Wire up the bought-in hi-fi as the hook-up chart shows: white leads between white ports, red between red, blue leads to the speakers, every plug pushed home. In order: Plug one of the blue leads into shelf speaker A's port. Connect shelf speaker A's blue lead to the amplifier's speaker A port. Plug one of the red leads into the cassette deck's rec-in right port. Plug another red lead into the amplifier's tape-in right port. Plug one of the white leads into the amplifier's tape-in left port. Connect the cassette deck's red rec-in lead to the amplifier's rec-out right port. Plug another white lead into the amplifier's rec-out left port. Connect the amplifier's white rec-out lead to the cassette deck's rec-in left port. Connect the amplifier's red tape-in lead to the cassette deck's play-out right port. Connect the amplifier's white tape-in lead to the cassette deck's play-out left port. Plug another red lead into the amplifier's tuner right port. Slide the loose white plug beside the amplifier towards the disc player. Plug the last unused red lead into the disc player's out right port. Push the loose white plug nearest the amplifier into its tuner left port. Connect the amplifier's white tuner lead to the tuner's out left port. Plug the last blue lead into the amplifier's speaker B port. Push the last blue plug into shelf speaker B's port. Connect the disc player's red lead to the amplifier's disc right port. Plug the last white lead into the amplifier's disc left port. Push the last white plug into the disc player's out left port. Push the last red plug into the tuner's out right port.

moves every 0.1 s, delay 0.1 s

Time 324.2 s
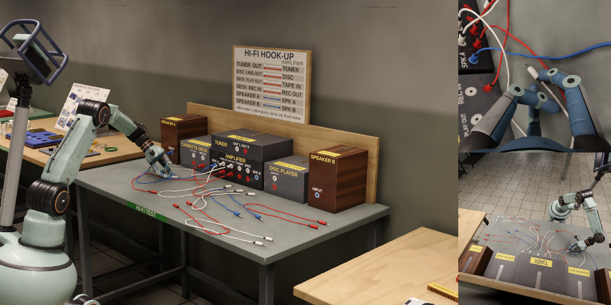C514 R435686878566571474435571527026t500529603i516506646m484507646e367606820

Ri502509502m498507502
Ri502512502m497510502
Ri489502500m510501500
Ri485496493m515495493
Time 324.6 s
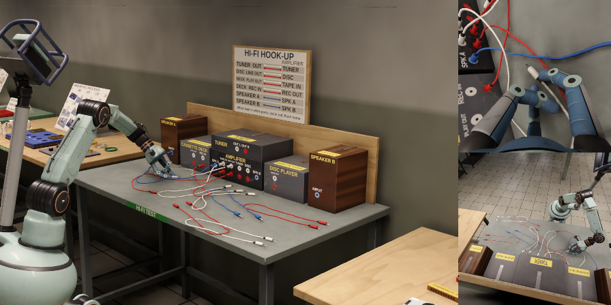C514 R435686878566571474435571527026t500529603i516507646m485508646e367606820

hold
Ri493499497m506499497
Ri494503499m505502499
Ri494503499
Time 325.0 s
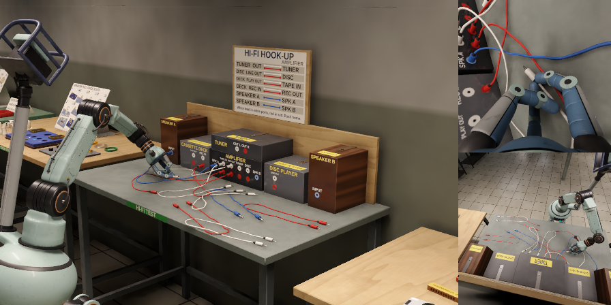C514 R435686878566571474434571527016t500529603i509504644m491504644e367607820

Rt500500498m504502499
hold
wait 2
R500497500
R500493500
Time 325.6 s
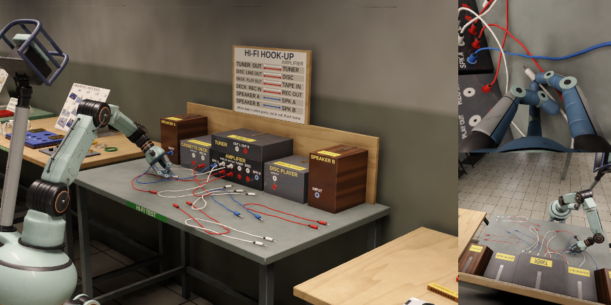C514 R435686878566571474434571526016t500529601i509505644m491505644e367606820

R500490500
R500490500
R500494500
hold
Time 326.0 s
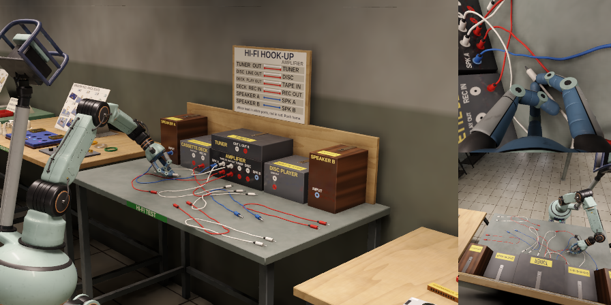C514 R435683878566571474434571526018t500529601i508506644m491507645e367605819

R500499500
hold
hold
hold
Rt500499500i487491491m514491491
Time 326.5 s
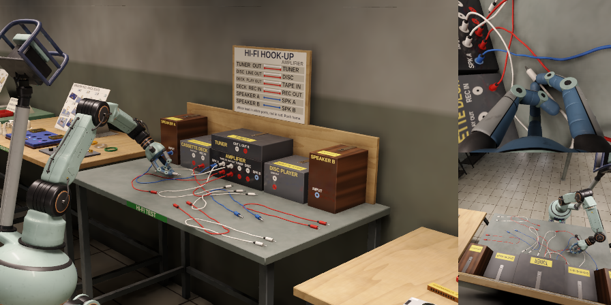C514 R435682878566571474434571527018t500529601i508506644m491507645e366605819

hold
Rt500500501m513493491
Ri488498493m511499494
Rt500500502i488500494
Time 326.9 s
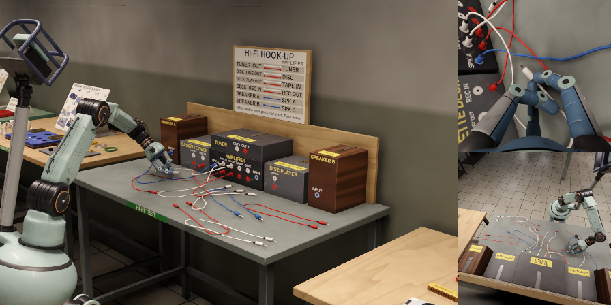C514 R435682878566571474435571527014t500528602i508500643m492500643e366605819

Rt500500501
Rt500500498
hold
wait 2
R500494500
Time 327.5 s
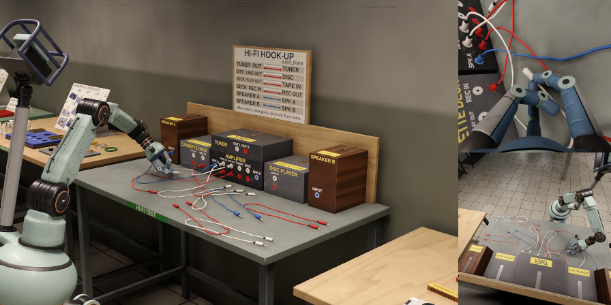C514 R435682878566571474435571527014t500528600i508501643m491501643e366605819

R501487500499498500500
R505481500499489501500
R510479500498479501500
R515482500497472500500
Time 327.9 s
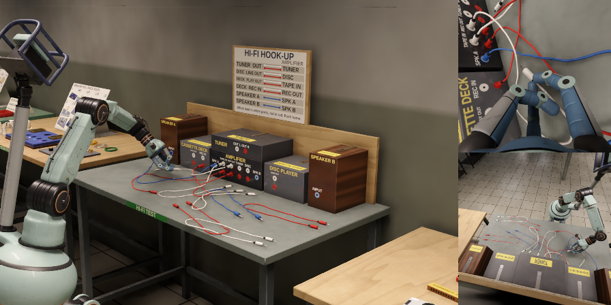C514 R437676879568571480431570518014t500528600i508501643m491501643e365600813

R516488501496467500500
R517490501496465500500
R518489501496464499500
R518490501496464499500
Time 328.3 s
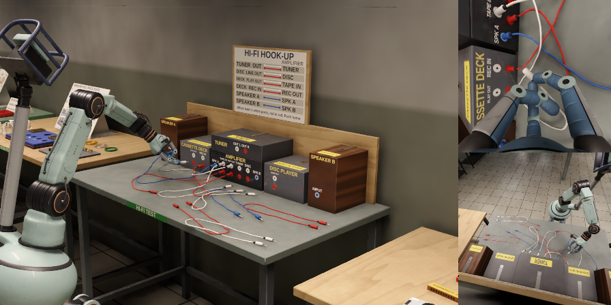C514 R444671880570571511432570479014t500528600i508501643m491501643e364592800

R519492502497465499500
R523497506498471499500
R527502511499480499500
R523505512499489499500
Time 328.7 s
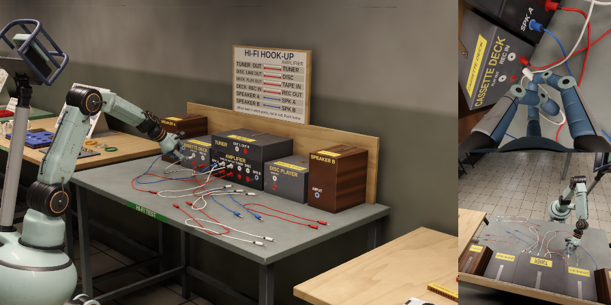C514 R453668882560571538450570449014t500528600i508501643m492501643e367591796

R516504509500496499500
R507502504
hold
R500500500
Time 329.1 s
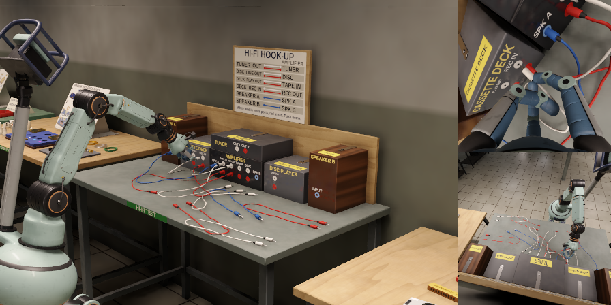C514 R459670886558570541454570445014t500528600i508501643m492501643e370594798

hold
R500500501
R502501504
R503502506
R502503506
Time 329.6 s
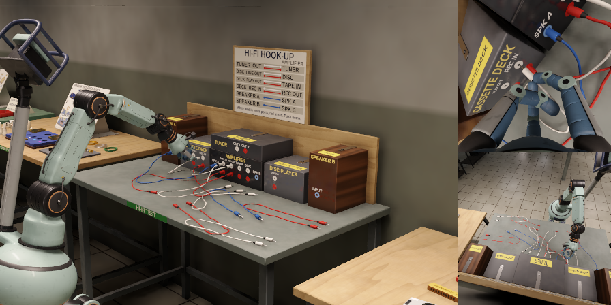C514 R459670887558570542454570446014t500528600i508501643m492501643e371594799

R501503504
R501503503
R501503503
R501503503
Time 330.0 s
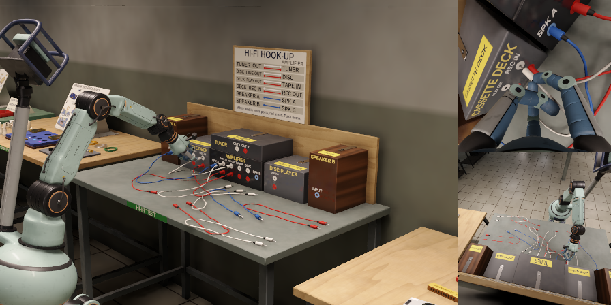C514 R460671889558570541454570446014t500528600i508501643m492501643e372596801

R501502503
R501500503
R502498503
R502498503
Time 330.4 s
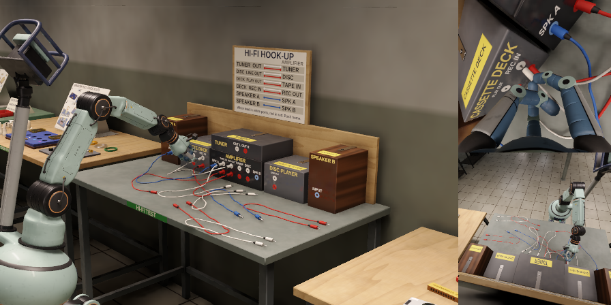C514 R460672890558570541454570446014t500528600i508502643m492502643e372596802

R501499502
hold
hold
R503498503
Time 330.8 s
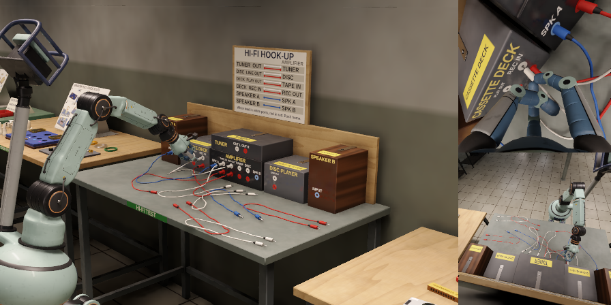C514 R460671890558570541454570445014t500528600i508503643m492503643e372596802

R506497506
R508496508
R509496509
R510496510t500499499i488493493m511494493
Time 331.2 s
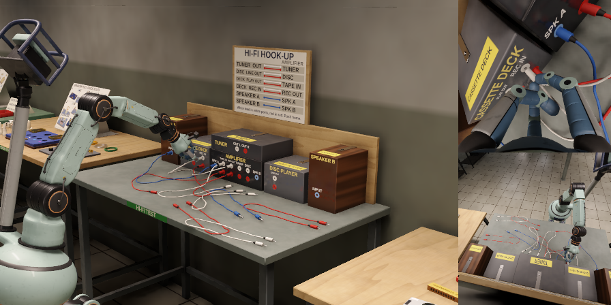C514 R462670892558571541454570445017t500528600i508507644m491506644e373598803

R511497510i488491492m511492493
Ri488492493m511494494
Rt500500501
R502502503m511492493
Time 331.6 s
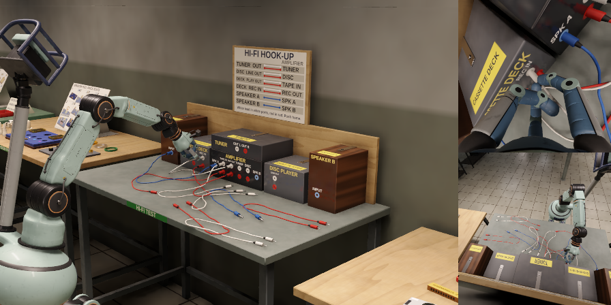C514 R463669893557571541453569445019t500527599i508510644m491509644e374599804

R499505500
R497506497
R496504496t500501502
R497503497i488498494m510499495
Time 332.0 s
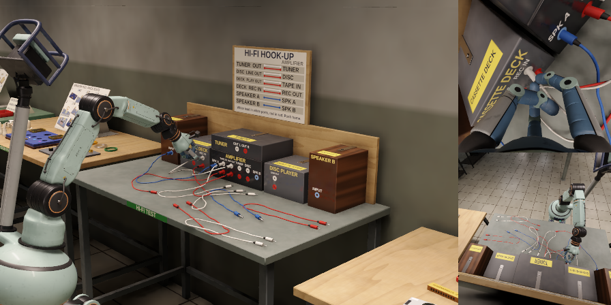C514 R462670892558570541454570445014t500528600i508503643m492503643e373597803

Rt500500499
Ri489501495m509502496
hold
Ri506504500m492504500
Ri507504499m493504499
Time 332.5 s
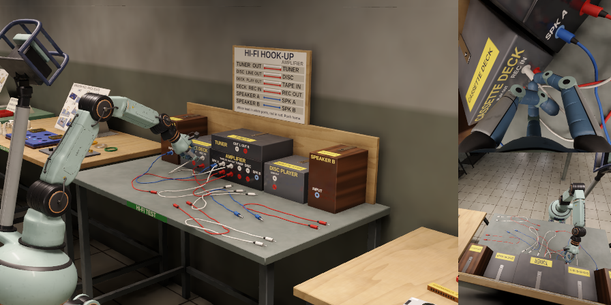C514 R462671892558570542454570446014t500528600i508502643m492502642e373597803

Rt500500501i507504499m493504499
Ri508504500m491505501
Rt500500502i506505503m495504504
Ri502504504m499503504
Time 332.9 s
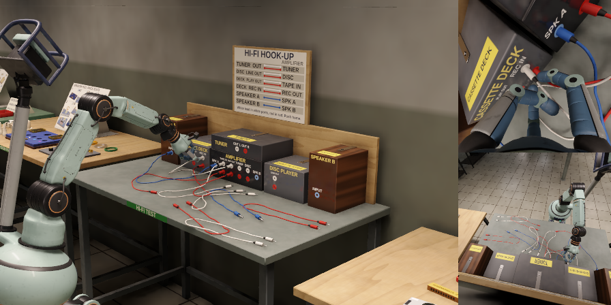C514 R462671891558570541454570446027t500528601i517507642m483507642e373597803

Ri499502503m502501503
Rt500500498i498500502m502501502
hold
hold
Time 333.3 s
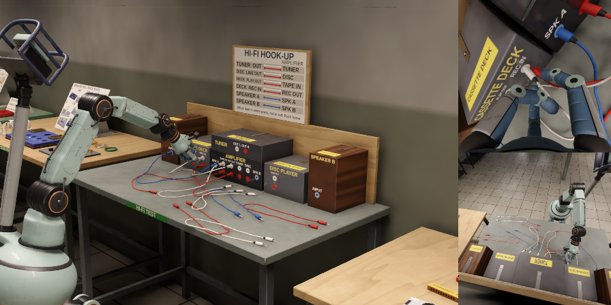C514 R462671891558570541454570446029t500528600i517509646m483510646e373597803

R497496497
R493491493
R487485487501502500500t500500501
R480483480501505501500
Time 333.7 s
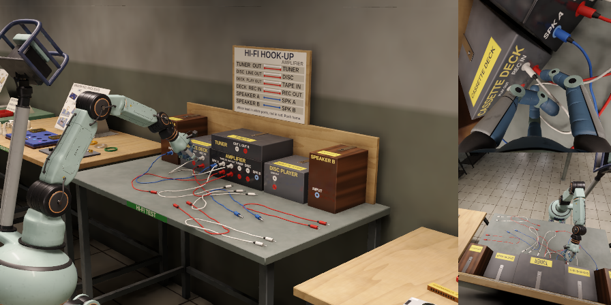C514 R459667888558570541453571447028t500528600i517509647m483510646e370594799

R472490471501513501500t500500502
R467500463501522501500
R465505460502527501500
R465507458502529502500
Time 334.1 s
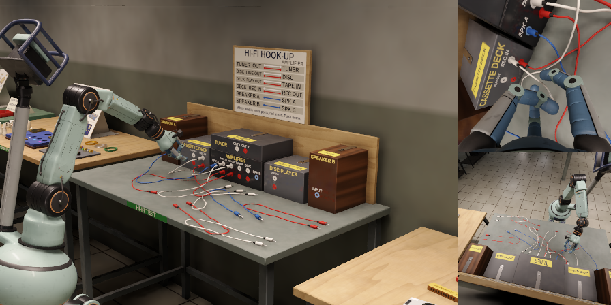C514 R445665873567570525440571464028t500528602i517509646m483510646e360587790

R465508457502530502500
R464508457502531501500
R463508457502531501500
R463510457502531501500
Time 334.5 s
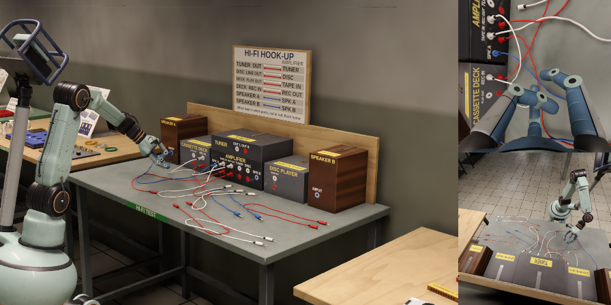C514 R429669853571570497430571497028t500528602i517509646m483510646e355584784

R465512458502530500500
R467513460502528500500
R472513466501524500500
R478511474501519501500
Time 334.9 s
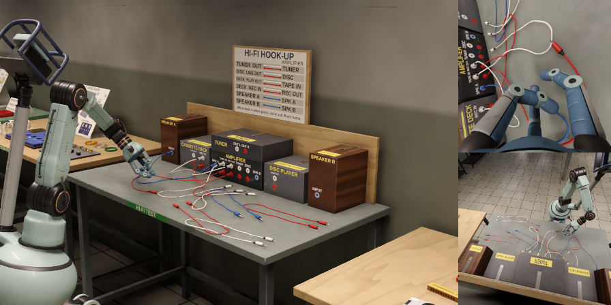C514 R415673835566570473435571527028t500528602i517509646m483510646e354583782

R485508483500514501500
R490505489500509501500
R495503495
hold
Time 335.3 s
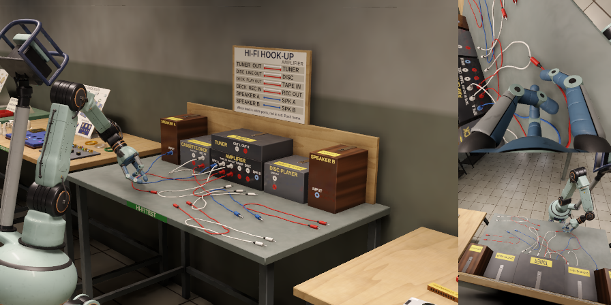C514 R410676830561571464439571536028t500528602i517509646m483510646e354583782

hold
hold
R504503498
R508507494500499500500
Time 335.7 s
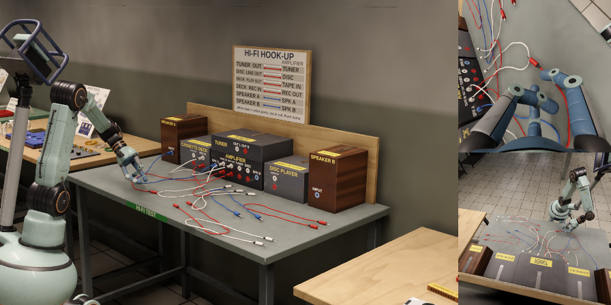C514 R411676829561571464439571536028t500528602i517509646m483510646e354583783

R513511490500497500500
R517515487499496499500
R515517489500497499500
R509516494500498500500
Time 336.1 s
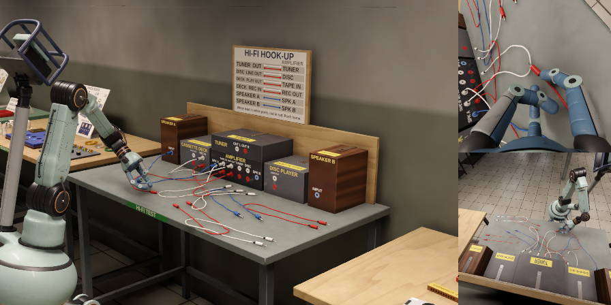C514 R417683825563570466438571533028t500528602i517509646m483510646e355583783

R504513497
R502510499500499500500
R501506500i500502501
Ri500507502m499506503
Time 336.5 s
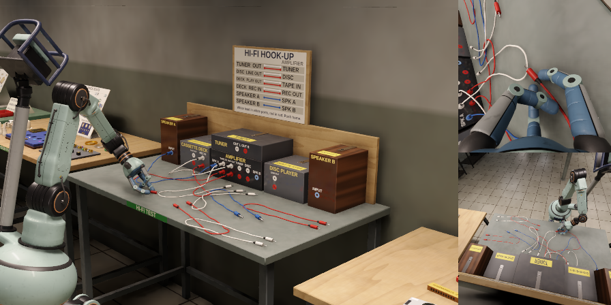C514 R418686824563570467437571532025t500528602i516505645m484506645e355584784

Ri501512504m499510504
Ri501516504m500513504
Ri488505500m511503500
Ri483496492m516495492
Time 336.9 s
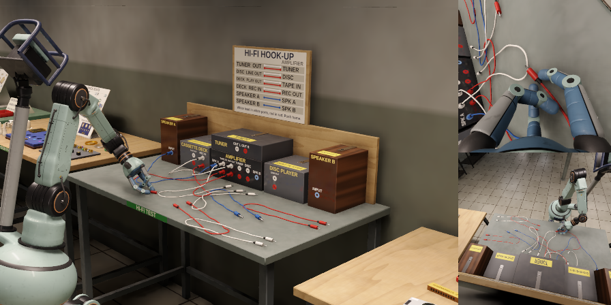C514 R418686824563570467437571532024t500528602i515506647m486507647e355584784

hold
Ri493499496m507498496
Ri493502498m508501497
Ri492502497
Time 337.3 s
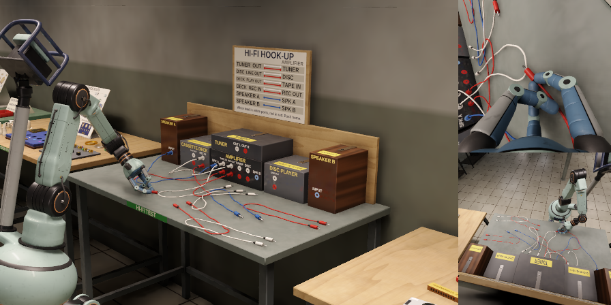C514 R419687824563570467437571532015t500528602i509503643m491503643e356584785

Rt500500499m509500496
Rt500500498i492501497
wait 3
R500497499
R500492499
R500489500
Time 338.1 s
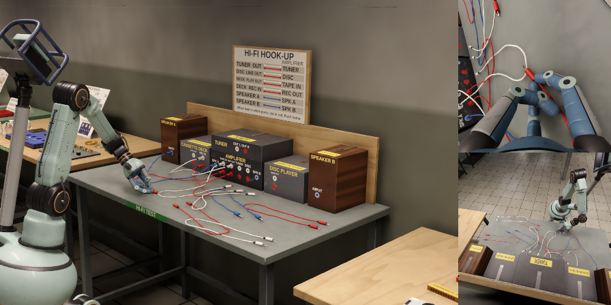C514 R419686824563570467437571532015t500528600i509504644m492503644e355584784

R500490500
R500494500
hold
hold
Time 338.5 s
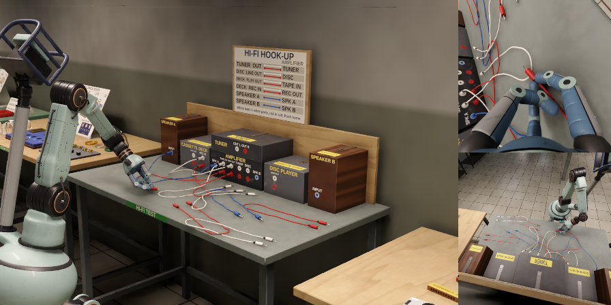C514 R419682824563570467437571532015t500528600i509504644m492503644e354583782

hold
Ri485493490m514493490
hold
Rt500500501i486494491
Ri487498493m514498492
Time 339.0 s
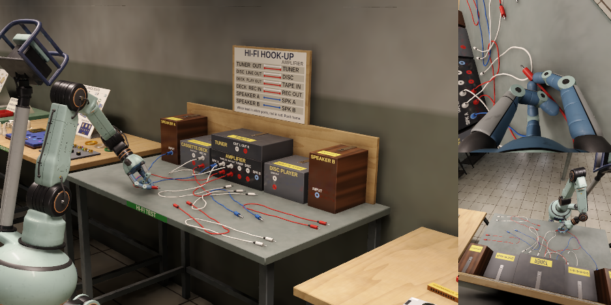C514 R419682824563570467437571532014t500528600i508499642m491499642e354583782

Rt500500502i487500494
hold
Rm514499493
hold
hold
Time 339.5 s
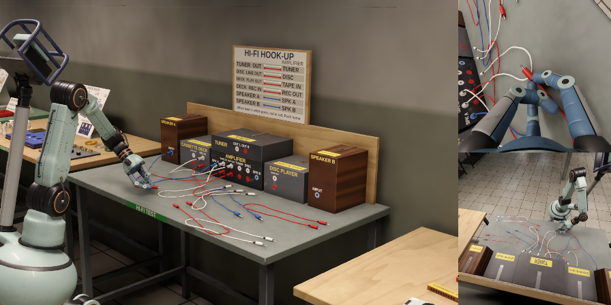C514 R419682824563570467437571532014t500528602i508500643m491500642e354583782

R500493501
R501486503500499500500
R504480512500494500500
R508477524500487500500
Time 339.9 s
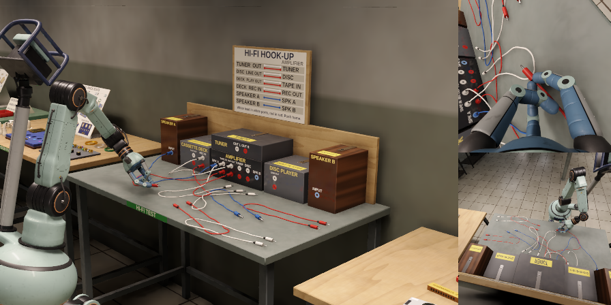C514 R419678825563570468437571531014t500528602i508500643m491500642e353582780

R512480537500480500500
R515485547500475500500
R517489552500472499500
R518493553500471499500
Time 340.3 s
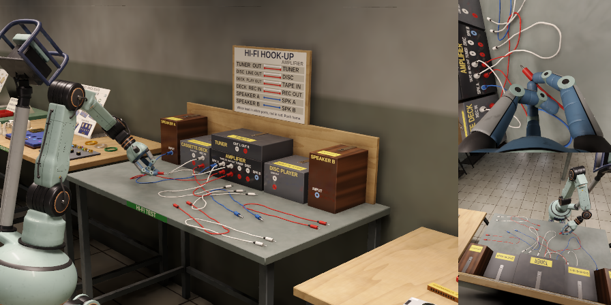C514 R425671843570571489430571510014t500528602i508500643m491500642e354583780

R518497554500471500500
R518500554501471500500
R518504553501471499500
R518508553501470499500
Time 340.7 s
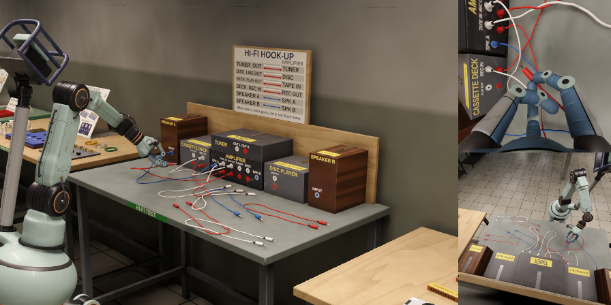C514 R433670867568571519432570480014t500528602i508500643m491500642e357585787

R518513552500472500500
R519515548500475500500
R522516541501481500500
R523515531502488500500
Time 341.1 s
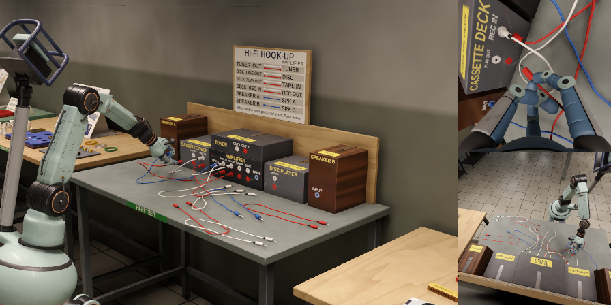C514 R440675890556571543444570455014t500528602i508500643m491500642e366592799

R519511520501494500500
R514507512
R507504505
hold
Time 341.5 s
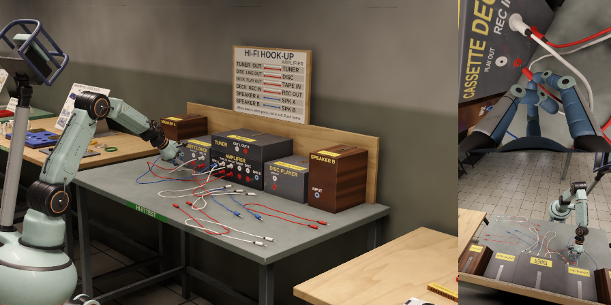C514 R448679898552571547448570452013t500528602i508500643m491500642e371597804

R500500500
hold
hold
R501499503501499500500
R502499505
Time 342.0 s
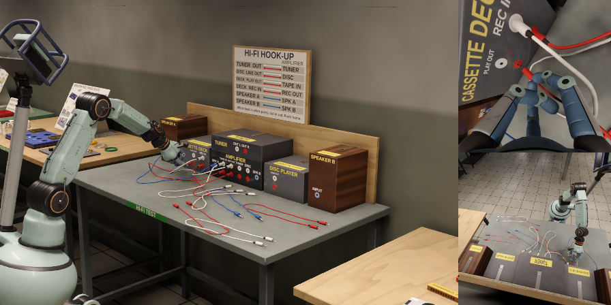C514 R448679898552571548448571452014t500528602i508500643m491500642e371597804

R502501505
R501503505
R501503504
R501503503
